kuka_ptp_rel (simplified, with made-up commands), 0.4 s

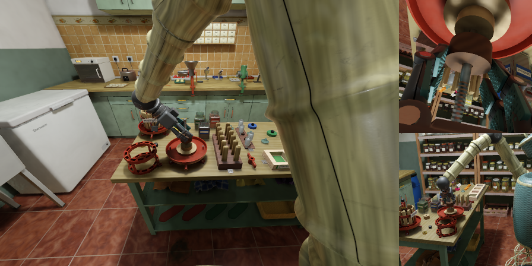R joints 152 -11 29 100 -40 -77 138, 668 -33 147, 4 -65 -76, 100 5 0, 55. Torso joints 399. Base. Head -9 33. Camera 138 -14 488, 83 -13 -54, -16 -99 0

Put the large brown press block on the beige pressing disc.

PTP_REL {A1 -1.37, A2 -0.91, A3 -0.57, A4 0.73, A5 -0.23, A6 1.98, A7 1.32}
GRIP(44.4)
